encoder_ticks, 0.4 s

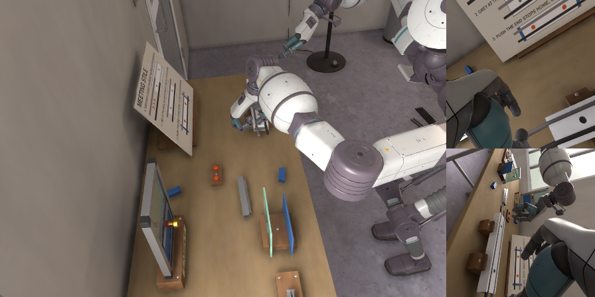R joints 103 103 -52 139 93 -36 -37, 575 -355 202, 69 -14 -71, 35 92 16, 47, tips 22 11 154, 22 104 155, 9 55 93. L joints 134 26 -88 98 81 -92 77, 738 -31 105, -34 0 -94, -94 -10 33, 13, tips 24 -35 137, 25 -83 141, 9 -54 93. Torso joints 290. Base. Camera 810 964 1024, 3 -70 -71, -99 5 -10
3219,3220,1457,3630,3104,1640,1629,47,22,11,154,22,104,155,9,55,93,3578,2342,1042,3165,2971,996,2924,13,24,-35,137,25,-83,141,9,-54,93,290,0,0,2048

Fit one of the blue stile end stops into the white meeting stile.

3219,3220,1457,3629,3105,1640,1629,48,22,11,154,22,104,155,9,55,93,3578,2341,1042,3165,2970,996,2924,82,23,12,153,21,-129,153,9,-54,93,290,0,0,2048
